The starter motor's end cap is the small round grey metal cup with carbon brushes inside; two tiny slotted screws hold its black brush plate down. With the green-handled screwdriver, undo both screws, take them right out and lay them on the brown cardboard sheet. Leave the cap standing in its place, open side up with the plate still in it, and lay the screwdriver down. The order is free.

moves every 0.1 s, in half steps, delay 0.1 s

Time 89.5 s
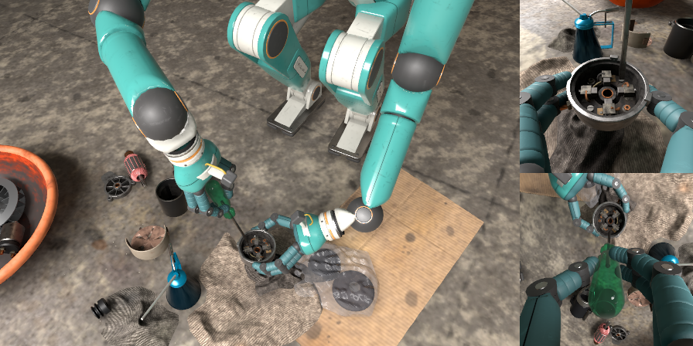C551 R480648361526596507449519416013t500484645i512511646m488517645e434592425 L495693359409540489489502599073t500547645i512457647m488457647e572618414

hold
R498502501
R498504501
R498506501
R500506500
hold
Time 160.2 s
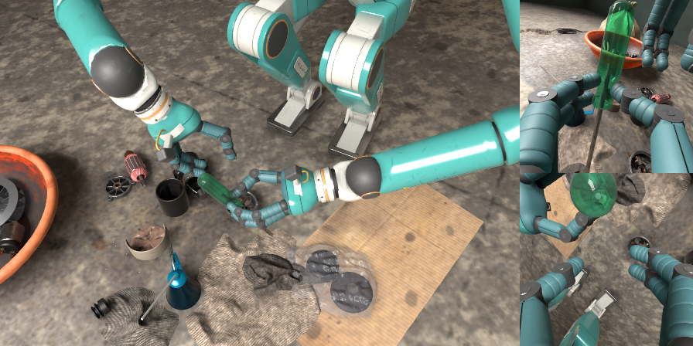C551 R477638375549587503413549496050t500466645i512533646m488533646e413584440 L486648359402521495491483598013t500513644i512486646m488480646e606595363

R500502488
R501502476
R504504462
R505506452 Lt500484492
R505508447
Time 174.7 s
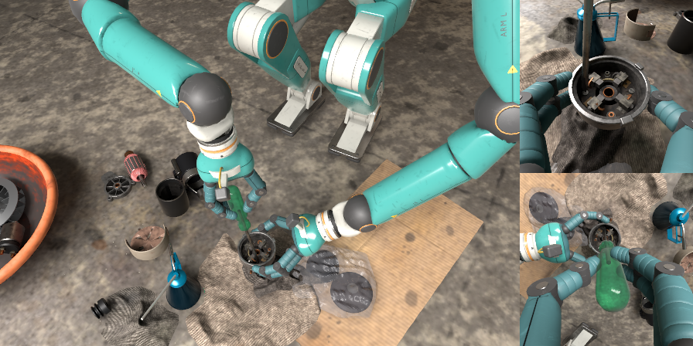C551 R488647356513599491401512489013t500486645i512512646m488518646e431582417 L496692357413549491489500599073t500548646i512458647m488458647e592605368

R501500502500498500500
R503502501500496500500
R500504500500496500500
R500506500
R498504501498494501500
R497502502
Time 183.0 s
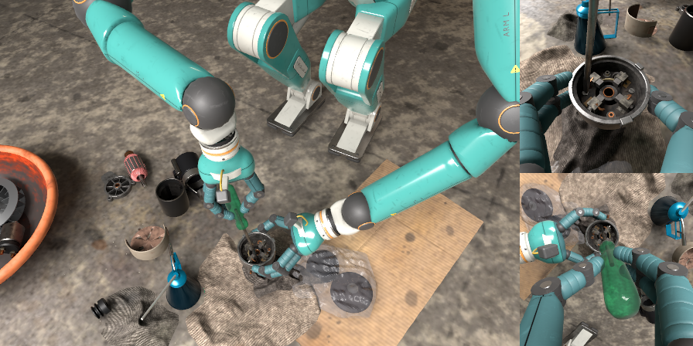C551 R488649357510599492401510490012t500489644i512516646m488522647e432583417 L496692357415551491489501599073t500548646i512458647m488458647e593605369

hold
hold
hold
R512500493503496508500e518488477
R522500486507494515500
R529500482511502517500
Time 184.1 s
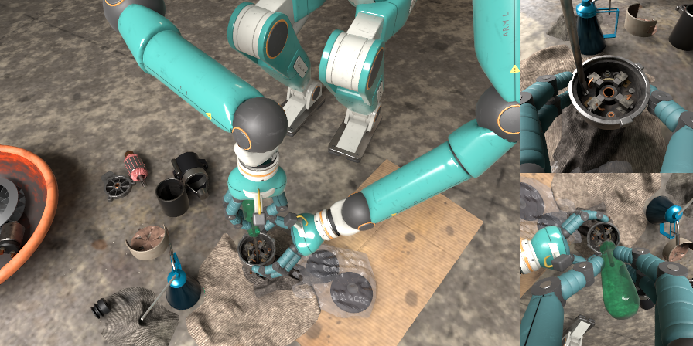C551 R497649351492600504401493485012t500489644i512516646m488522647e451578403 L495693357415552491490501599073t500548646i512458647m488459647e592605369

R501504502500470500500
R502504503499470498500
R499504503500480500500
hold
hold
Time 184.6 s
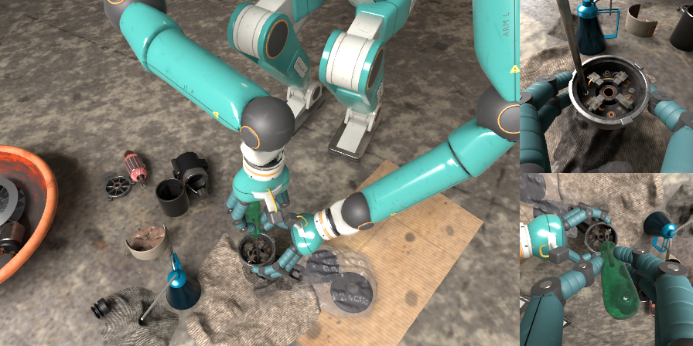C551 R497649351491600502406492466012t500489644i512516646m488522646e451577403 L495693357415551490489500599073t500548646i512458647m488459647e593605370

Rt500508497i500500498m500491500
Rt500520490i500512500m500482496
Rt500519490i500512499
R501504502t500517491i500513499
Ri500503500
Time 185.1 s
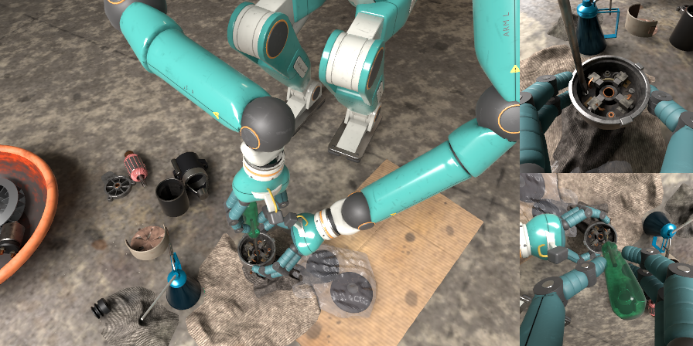C551 R497649351491600502406492466017t500493643i512528645m488525648e451577403 L496693357415552490489501599073t500548646i512458647m488459647e593605369

Ri500496501m500479495
Ri500493501m500480496
hold
L502498499500500500500
hold
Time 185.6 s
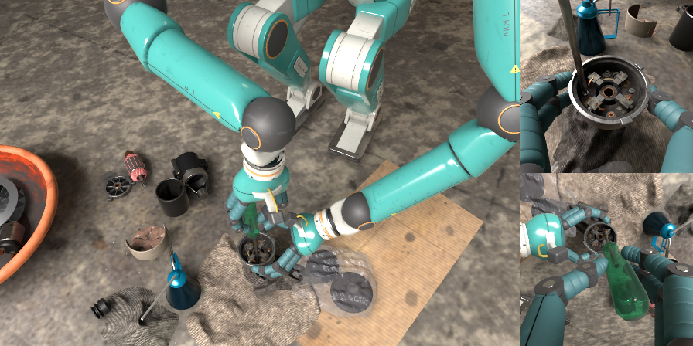C551 R497649351491600502406492466014t500494643i512524646m488527650e451577403 L496692357415551491489500599073t500548646i512458647m488459647e593605369

L500498500
hold
R504504502501496497500
R511504502499484503500
R519506504498474508500e517490489
R515504502500478507500
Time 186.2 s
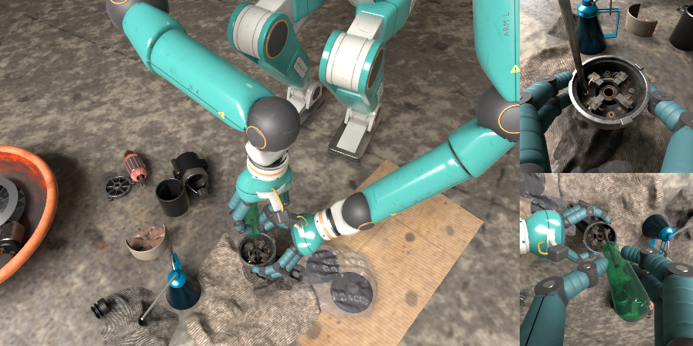C551 R499649351486599500412488455014t500495642i512524646m488527650e453576402 L496693357415552490489500599073t500548646i512458647m488459647e593605369

R506504501
hold
Rt500514492i500496499m500479495
Rt500515491i500494499m500480496
R502502503499490498500i500493499m500481497
R502502503499482498500t500515491i500491498m500481497
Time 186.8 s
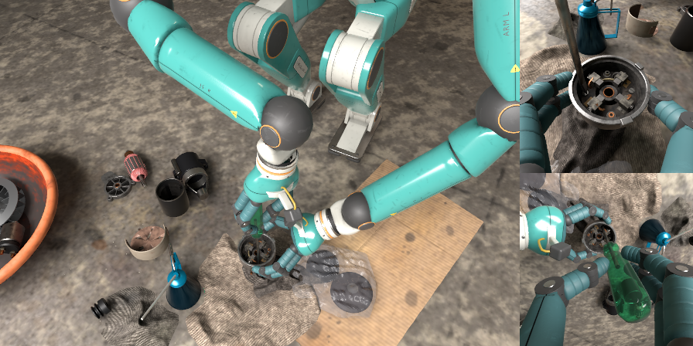C551 R499650351485599500413487452013t500496642i512524646m488528650e454576401 L496693357415552490489500599073t500548646i512458647m488459647e593605370

R502504503499484498500t500515491i500490498m500481497
Ri500490497
R501502502
R500502500502498499500
hold
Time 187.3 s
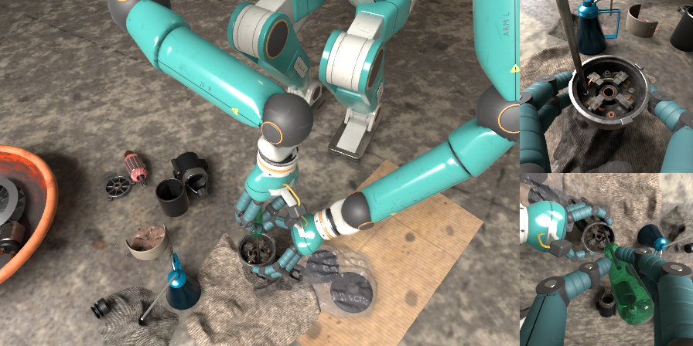C551 R499650352485599498417487446009t500497641i512517645m488530651e453576401 L496692357415551490489500599073t500548646i512458647m488459647e593605370

hold
R501502502499494498500
R501502502499490498500
hold
hold
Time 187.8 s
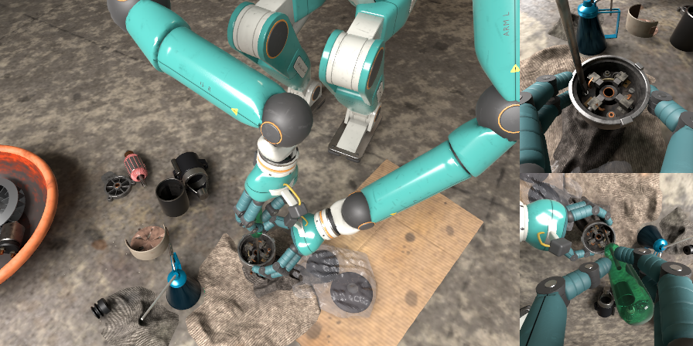C551 R500650352485599498419487443009t500497641i512516644m488530652e453576401 L496693357415552490488500599073t500548646i512458647m488459647e593605370

R499502503502488499500
R499504503502478499500
R499504503
R501502502499492498500
Rt500514491i500513503
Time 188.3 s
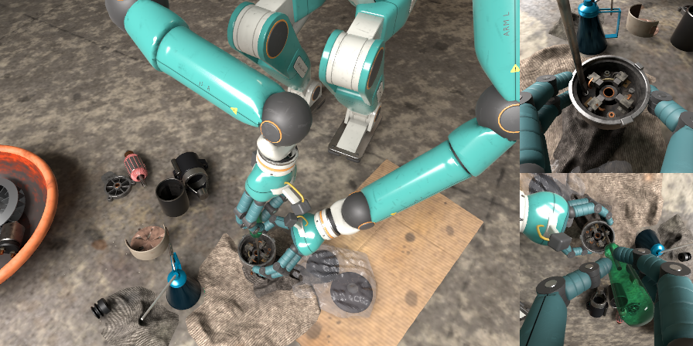C551 R499650352486599497424487436008t500498641i512515644m488531652e452575401 L496693357415552490488500599073t500548646i512458647m488459646e593605370

Rt500515491i500519504
R500502500499500498500i500521504
R502502499499508498500t500515490i500515501
R501502497499518498500i500496499
R502502496499522498500t500516490i500488498
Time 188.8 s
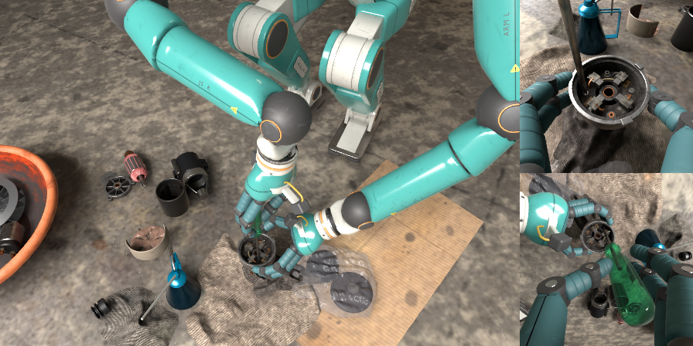C551 R499650352486599498421487440019t500499641i512537648m488531652e453576402 L496693357415552490488500599073t500548646i512458647m488459646e593605370

R500502496501520497500
R489500490505512492500
R479500485508504486500
R475500483508502483500
R476500484508500483500
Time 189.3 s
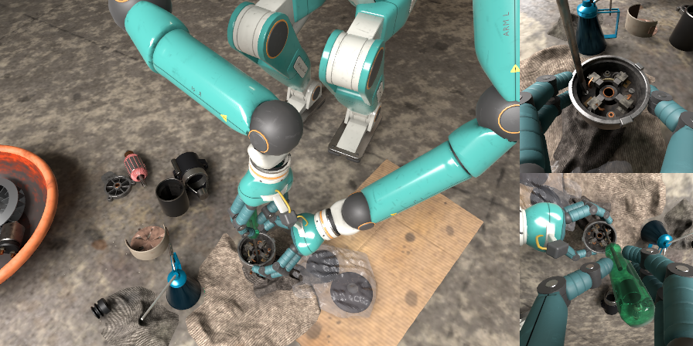C551 R497650350492600505414495450012t500499641i512525646m488531652e452576402 L496692357415552491489500599073t500548646i512458647m488459647e593605369

R484502489504500488500
R494502494
hold
hold
Rt500483502i500493500m500494497
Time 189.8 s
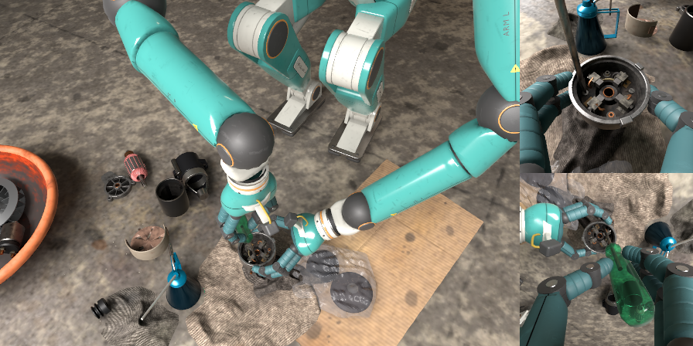C551 R494650348498600508413502450012t500499641i512525646m488532652e451576402 L496692357415552491489500599073t500548646i512458647m488459647e593605369

Rt500485501i500490500
Rt500486500i500489500
Rt500484500i500497500m500498499
Rt500491502i500503500
Rt500497503i500506500
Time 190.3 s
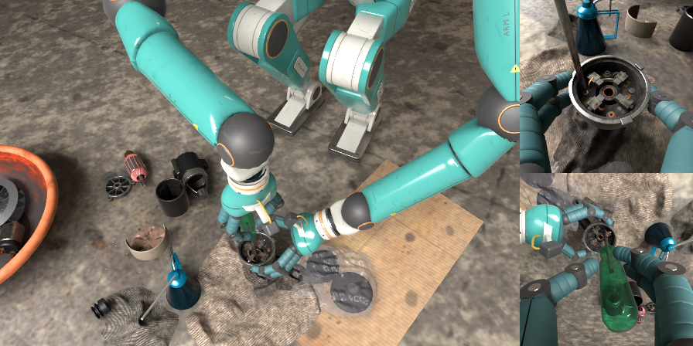C551 R494650348498600508413502450025t500478642i512515647m488525649e451576402 L495692357415551491489500599073t500548646i512458647m488459646e593605369

Rt500503502
Rt500504501
hold
hold
hold
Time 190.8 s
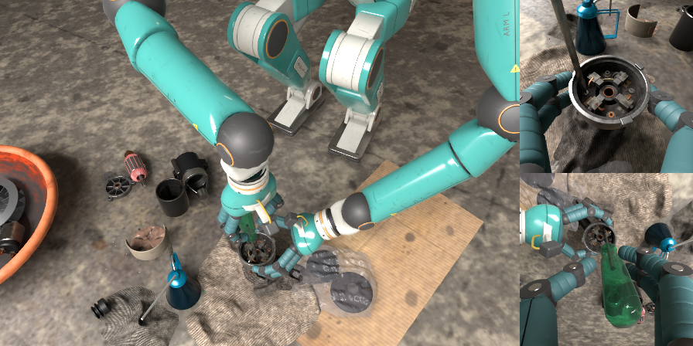C551 R494650348498600508413502450026t500480644i512521647m488525649e451576402 L496692357415552491489501599073t500548646i512458647m488459646e593605369

R499498503499508498500
R499496503498516497500e485498502
R498496504498522497500
R496494505498528497500t500499500
R497494507498530494500t500499501
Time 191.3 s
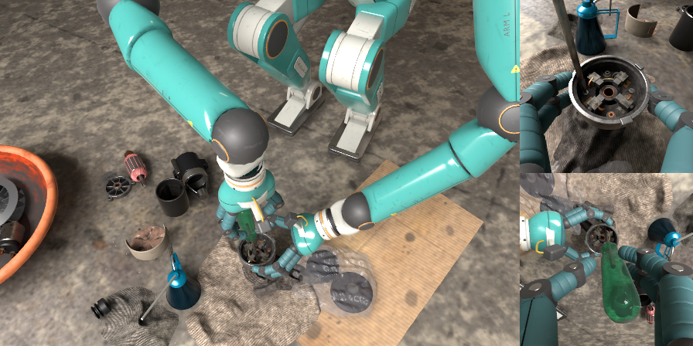C551 R494649349503600506406505467026t500480644i512521647m488525649e447576403 L496692357415552491489500599073t500548646i512458647m488459647e593605369

R499494506497530495500
R497496507497528495500t500499501
R499496506497526495500
R498496504498522497500t500499500
R499498503501516497500
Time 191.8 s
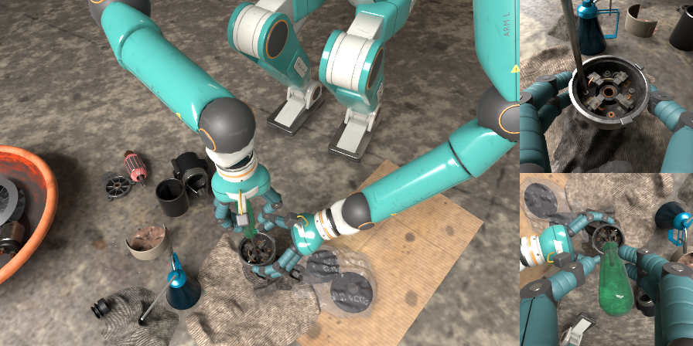C551 R493648350508600502401508489028t500479645i512521647m488525649e443579407 L496692357415552491489501599073t500548646i512458647m488459646e593605369

R499498503
R500498500500502500500
R500500500
hold
R500500500
R500500493503500501500
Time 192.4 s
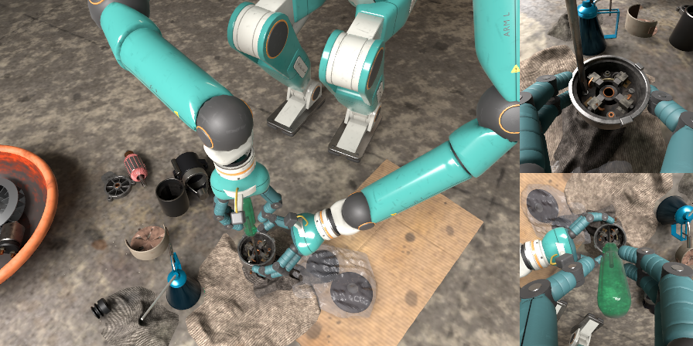C551 R493647351508600502401509493028t500478645i512521647m488525649e442580408 L496692357415552491489501599073t500548646i512458647m488459646e593605369

R503500486507500503500
R505500485509500506500
R503500486509500506500
R502500492
hold
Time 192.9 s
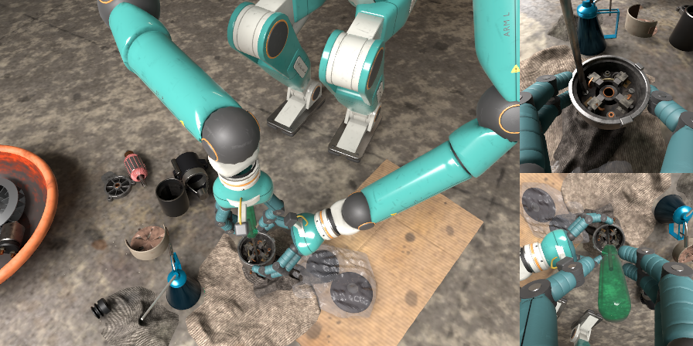C551 R494648347505600509400505493028t500478645i512521647m488525649e449577403 L496692357415552491489501599073t500548646i512458647m488459646e593605369

hold
Ri500494500m500490496
Rm500492497
hold
Rm500499500
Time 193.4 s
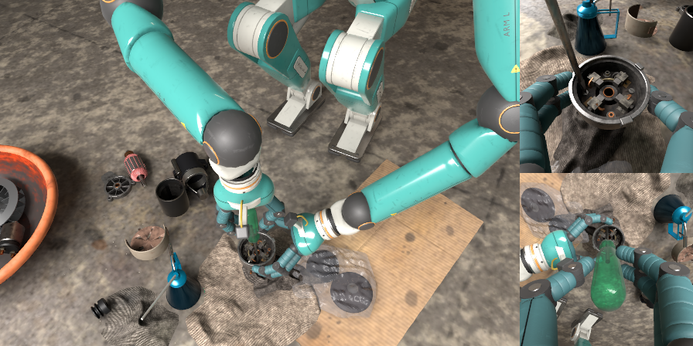C551 R494648347505600509400505493022t500478645i512516647m488518646e449577403 L496692357415552491489500599073t500548646i512458647m488459647e593605369

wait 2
Ri500499500
Ri500498499
Ri500497499
Ri500496499
Ri500497500
Rt500500501
Rt500504500i500501500m500497500
Rt500505500m500496500
Rt500503500m500496500
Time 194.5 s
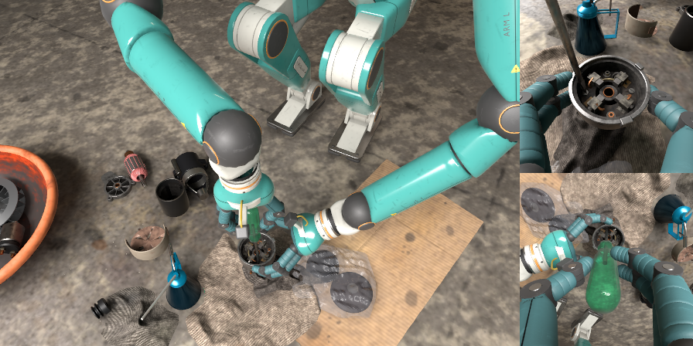C551 R494648347505600509400505493019t500479646i512513646m488517646e449577403 L496692357415552491489501599073t500548646i512458647m488459647e593605369

Rt500506498i500495499m500496499
Rt500518493i500486495m500487495
Rt500528485i500479490m500478490
Rm500478490
Rt500520490i500487494m500482492
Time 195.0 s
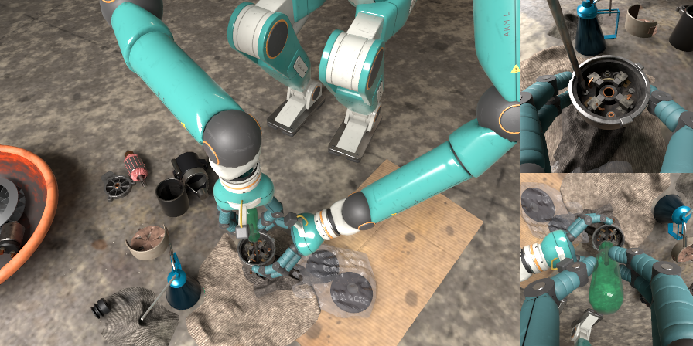C551 R494648347504600509400505493013t500483645i512510645m488516646e449577403 L496692357415551491489501599073t500548646i512458647m488459646e593605369

Rt500519491
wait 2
R503500508496498500500
R506502517492496503500
R507502519490496504500
R507504515493498504500
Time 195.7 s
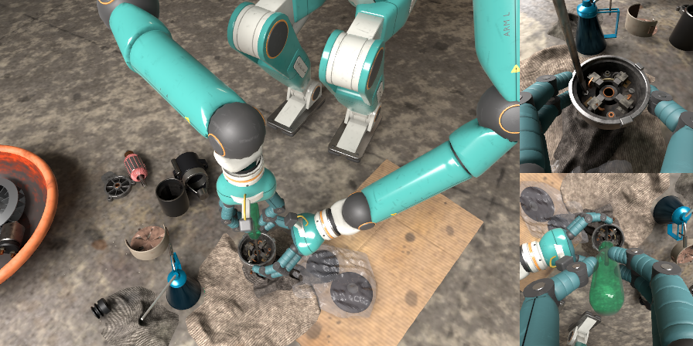C551 R495648350502600503401503490013t500483645i512510645m488516646e446579405 L496692357415552491489500599073t500548646i512458647m488459647e593605369

R503506508497500502500
R502506503498498501500t500520490i500487494m500481491
R500506500500484500500t500523488i500484493m500479490e500492496
R500506500502470499500t500526486i500482491m500477489
R498504501502464499500t500527486i500481491m500476489
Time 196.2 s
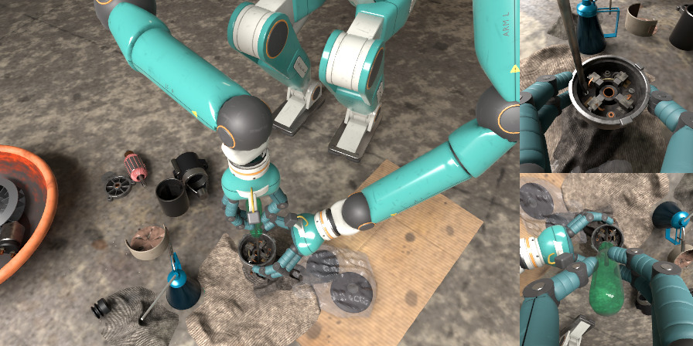C551 R495648351501600502403502476013t500483644i512509645m488516646e446578405 L496693357415552491489500599073t500548646i512458647m488459647e592605369

R500504500500466500500
R500504500500478500500
hold
hold
R501504502500486500500
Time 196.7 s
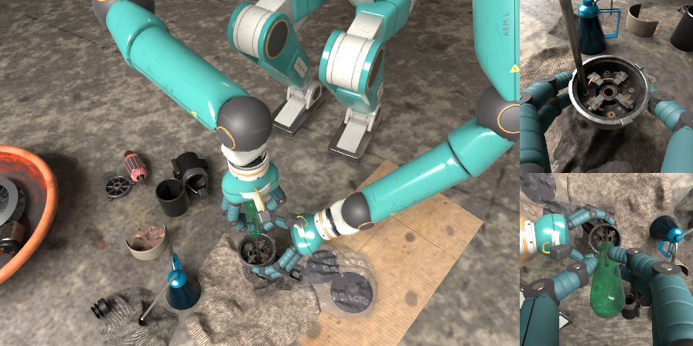C551 R495648351501600502406502465012t500483644i512509645m488516646e446577405 L496693357415552490488500599073t500548646i512458647m488459647e593605370

R501504502500476500500
R500504500500482500500
hold
hold
R501504502i500483492m500475488
R501504502502494499500
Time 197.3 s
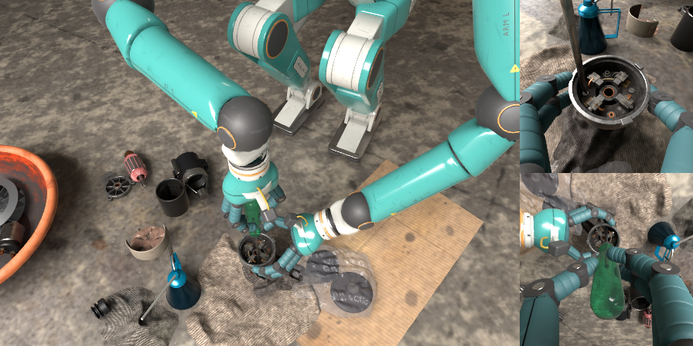C551 R495648350501600502411502455012t500484644i512508645m488516646e445577404 L496693357415552490488500599073t500548646i512458647m488459646e593605370

R501504502502484499500
R500504500500476500500
R500504500500482500500
Rt500523488i500496499m500474489
R501504502500496500500i500500501m500474488
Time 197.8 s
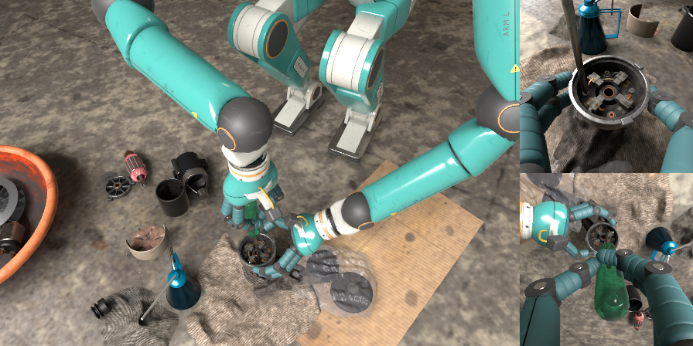C551 R495648351501600503416502446005t500486643i512498641m488519646e446576404 L496693357415552489488500599073t500548646i512458647m488459646e593605370

hold
R503502501500494500500m500472487
R503502501500486500500m500471487
R500504500500480500500
R500504500500484500500
hold
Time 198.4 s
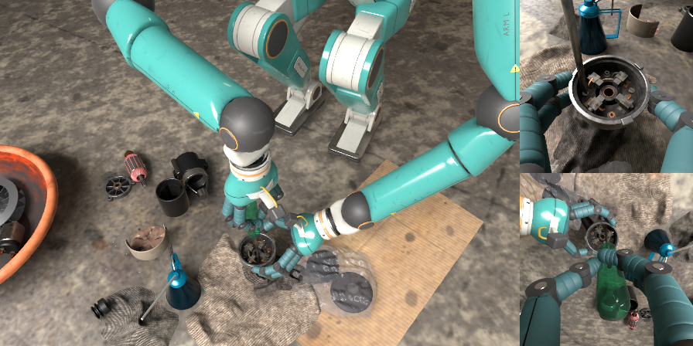C551 R495648351500600503420501440005t500487643i512499642m488520646e446576404 L496693357415552489488500599073t500548646i512458647m488459646e593606370

hold
R503502501499484498500i500501500
R503502501501476497500e497492495
R500502500502482499500
hold
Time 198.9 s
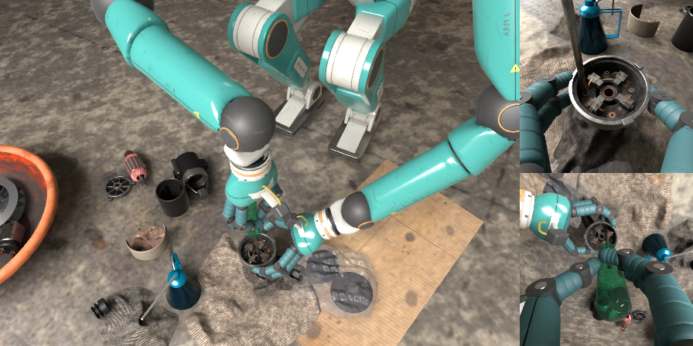C551 R495649351500600503426502433006t500487643i512500642m488520647e446575403 L495693357415551489487500599073t500548646i512458646m488459646e593606371

Lm500527496
hold
R503502501499492498500t500520489i500500501m500470485
R506502501498484501500
R507504500499476506500
R507502500500480504500
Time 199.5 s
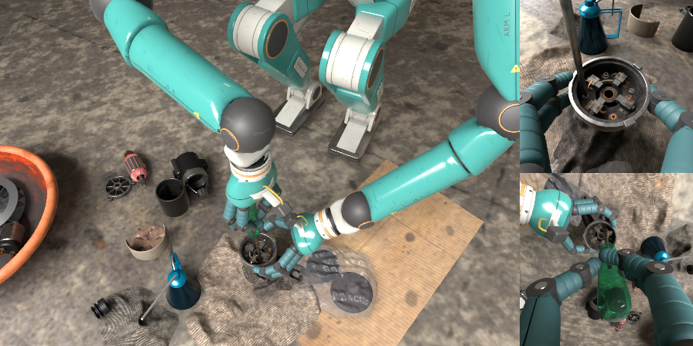C551 R496649351498600502431500428006t500488642i512500642m488521647e447575402 L496693357415552489487500599073t500548646i512458646m488459646e593606371

hold
Rt500515492i500486492m500485495
Rt500512494i500484491m500490498
Rt500490508i500502504m500508507 L500500500500502500500
Rt500491507i500504504m500505505 L500500500
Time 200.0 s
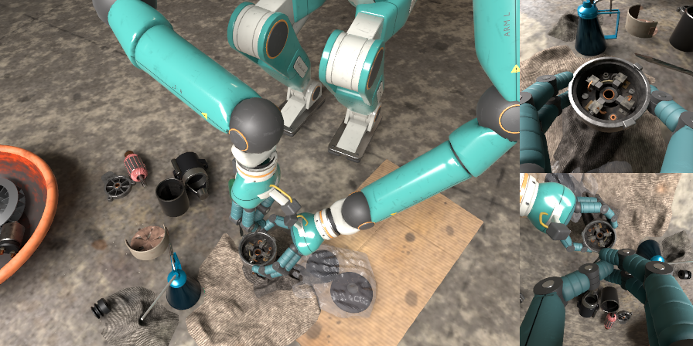C551 R497649351497600503434500425000t500498639i512500643m488503642e447574402 L495692357415551490489501599073t500548646i512458647m488459647e593605369

Rt500494506m500503504
R500500500t500499503m500498502
Rt500503501
Rt500507497i500495498m500495498
Rt500518490i500486493m500486492
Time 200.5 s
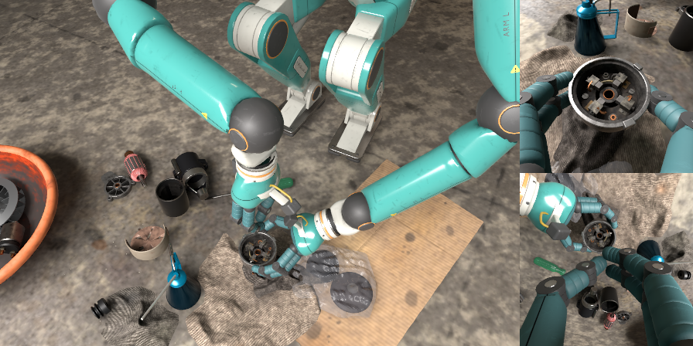C551 R497649351497600503434500424000t500493646i512504646m488505647e447574402 L495692357415551491490501599073t500548646i512458647m488459647e593605369

Rt500526483i500479488m500479488
Rt500526482i500509500m500509500
Ri500511501m500512502
Ri500514502m500515503
Rt500513489i500516502m500517502
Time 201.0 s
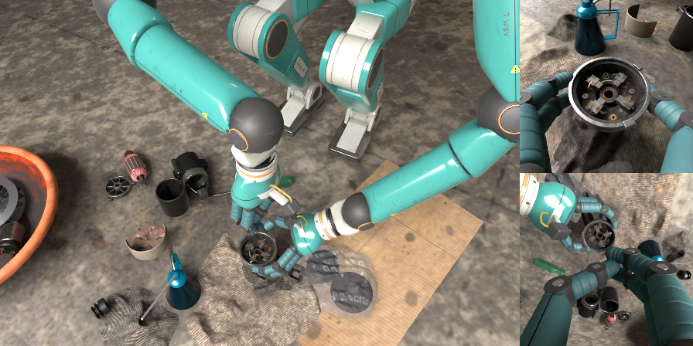C551 R497649351497600503434500424000t500512635i512512646m488513646e447574402 L495692357415551491490501599073t500548646i512458647m488459647e593605369

Ri500516502m500516502
Ri500516501m500516501
Ri500516500m500516500
Ri500516499m500515499
Ri500516498m500515498
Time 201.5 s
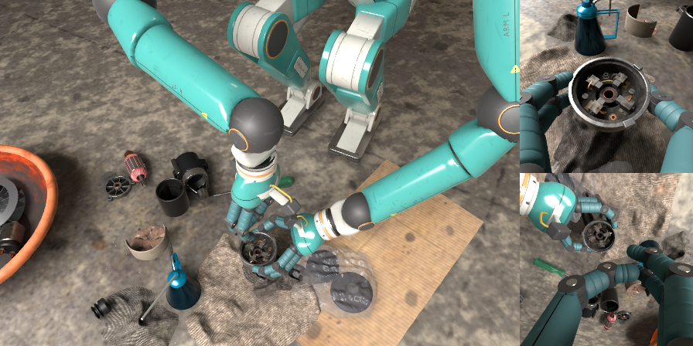C551 R497649351497600503434500424000t500522626i512535648m488536649e447574402 L495692357415551491490501599073t500548646i512458647m488459647e593605369

Ri500512498
Ri500507499
hold
hold
Rt500502495
Rt500503494
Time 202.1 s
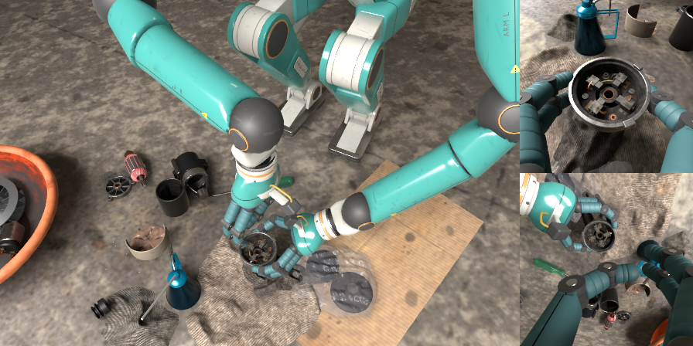C551 R497649351497600503434500424009t500523624i512549647m488549647e447574402 L495692357415551491490501599073t500548646i512458647m488459647e593605369

Rt500503494
Rt500502494
Rt500502493
hold
Rt500500496
Rt500500496
Rt500500496
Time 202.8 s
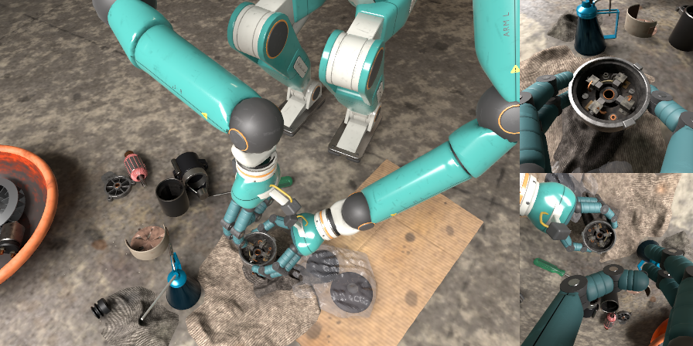C551 R497649351497600503434500424005t500527611i512549647m488549647e447574402 L495692357415551491490501599073t500548646i512458647m488459647e593605369

Rt500500495
Rt500500495
Rt500500495
Rt500497502
Rt500486519
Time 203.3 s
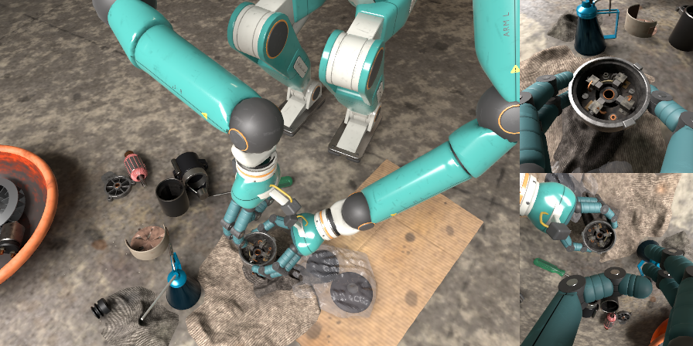C551 R497649351497600503434500424007t500525608i512549647m488549647e447574402 L495692357415551491490501599073t500548646i512458647m488459647e593605369

Rt500482526
Rt500483519
Rt500478517
Rt500470518
Rt500469516
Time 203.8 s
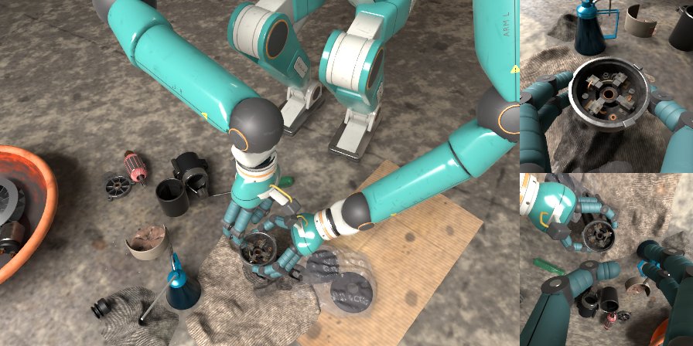C551 R497649351497600503434500424042t500490644i512549647m488549647e447574402 L495692357415551491490501599073t500548646i512458647m488459647e593605369

Rt500465511
Rt500470503
Rt500471500
Rt500471496
Rt500476496
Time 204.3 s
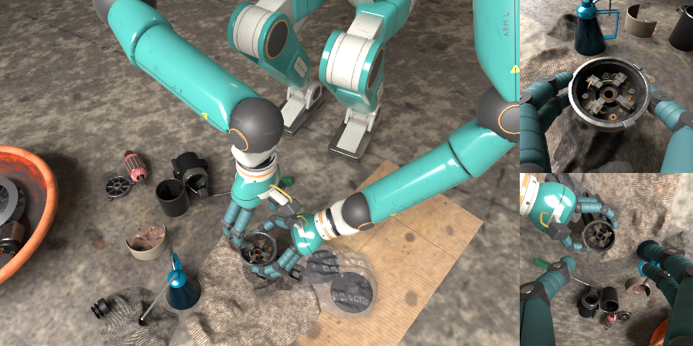C551 R497649351497600503434500424085t500447649i512549647m488549647e447574402 L495692357415551491490501599073t500548646i512458647m488459647e593605369

Rt500484497
Rt500492498i500490500m500491500
Ri500481500m500481500
Rt500499500i500479499m500479499
Rt500501500i500478497m500478497
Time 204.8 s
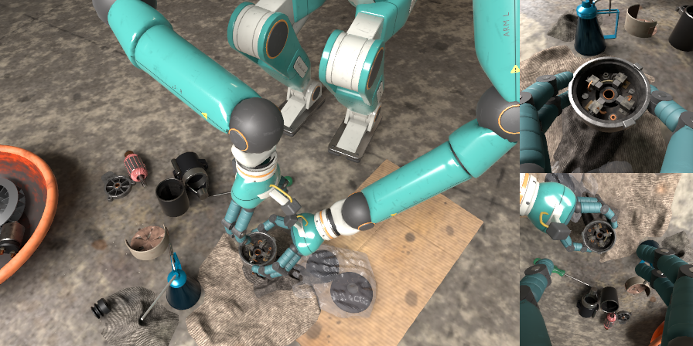C551 R497649351497600503434500424083t500431646i512530646m488530646e447574402 L495692357415551491490501599073t500548646i512458647m488459647e593605369

Ri500479495m500479495
Ri500480493m500480493
Rt500499500i500480492m500480492
Ri500481490m500481490
Ri500483489m500483489
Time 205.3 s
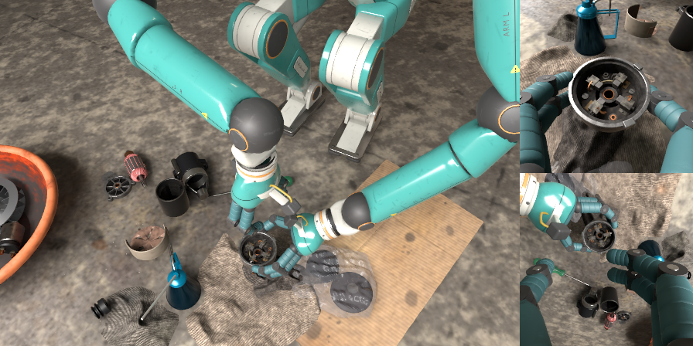C551 R497649351497600503434500424054t500431646i512502637m488502637e447574402 L495692357415551491490501599073t500548646i512458647m488459647e593605369

Ri500484488m500484488
Ri500485487m500485487
Ri500486486m500486486
Ri500490487m500490487
Rt500501500i500494490m500494490
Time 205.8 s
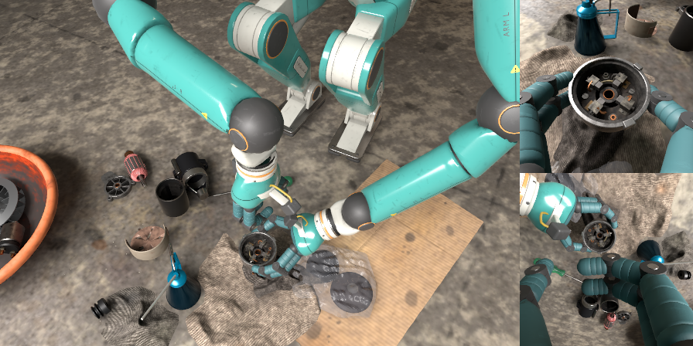C551 R497649351497600503434500424031t500431646i512479615m488479615e447574402 L495692357415551491490501599073t500548646i512458647m488459647e593605369

Rt500502500i500497492m500497492
Ri500499493m500499493
Ri500500493m500500493
Ri500500493m500500493
Ri500501493m500501493
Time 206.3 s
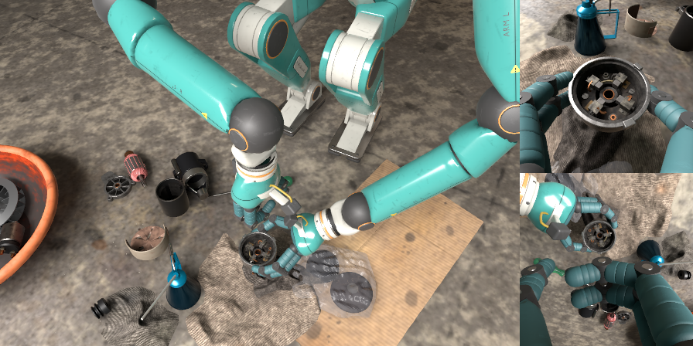C551 R497649351497600503434500424027t500433646i512477603m488477603e447574402 L495692357415551491490501599073t500548646i512458647m488459647e593605369

Ri500501493m500501493
hold
hold
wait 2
Rt500514505i500498510m500498510
Rt500543509i500503533m500503533
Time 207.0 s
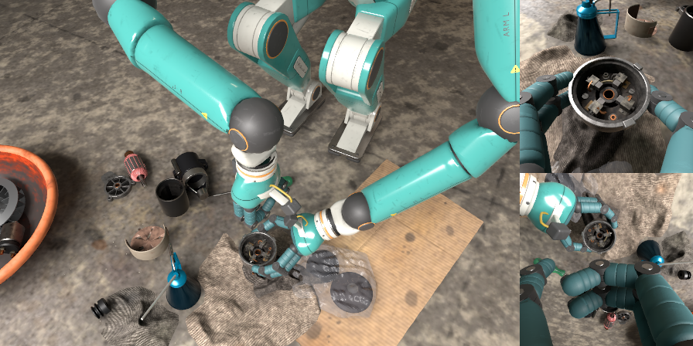C551 R497649351497600503434500424019t500441649i512477604m488477605e447574402 L495692357415551491490501599073t500548646i512458647m488459647e593605369

Rt500568503i500519549m500519549
Rt500583485i500531543m500531543
Rt500569475
hold
Rt500524487i500499500m500499500
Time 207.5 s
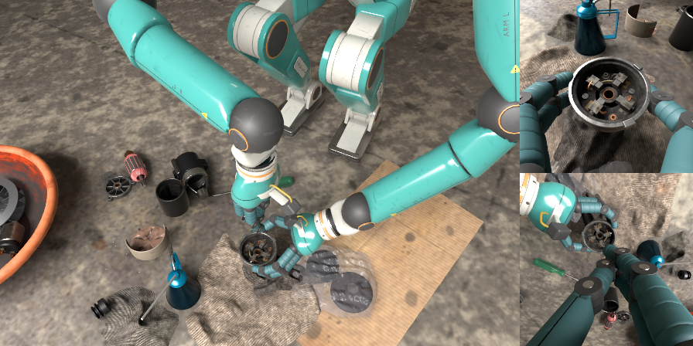C551 R497649351497600503434500424000t500516646i512511655m488511655e447574402 L495692357415551491490501599073t500548646i512458647m488459647e593605369

Rt500514490i500467484m500467484
Rt500508491i500438427m500437426
Rt500498491i500463379m500463377
Rt500495489i500499380m500506377
Rt500498490i500525408
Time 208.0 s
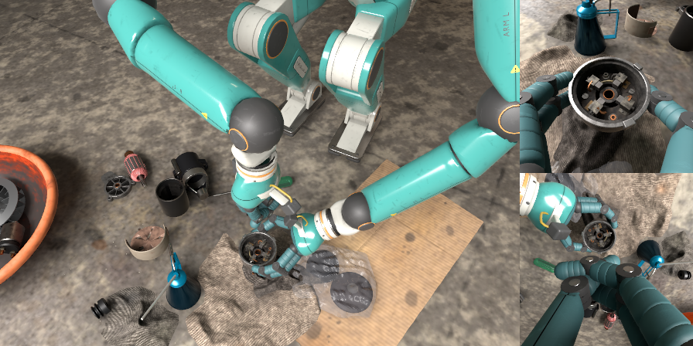C551 R497649351497600503434500424000t500504643i512460582m488459582e447574402 L495692357415551491490501599073t500548646i512458647m488459647e593605369

Rt500499494i500532442m500536440
Rt500500495i500529457m500531456
Rt500499495i500528459
Rt500498496i500528460m500531458
R496494500492502495500t500500497i500528461m500531459 L497500507
R491488501486504490500t500499497i500529461 L494500513500502500500
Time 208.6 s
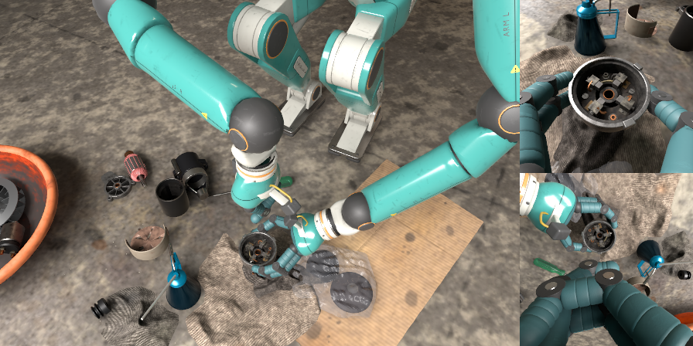C551 R496648351498600500434499425000t500504632i512466565m488467564e446575403 L495692358415551491490501599073t500548646i512458647m488459647e593605369

R483480503477506482500t500498498i500529462m500532460 L491500523500504500500
R481474503466508476500t500496499m500532461 L489502531500506500500
R477468505461510472500t500496500i500529463 L487502539500506500500
R477468505460510471500t500495501 L484504546499506498500
R476468503460510471500 L480504555499508498500
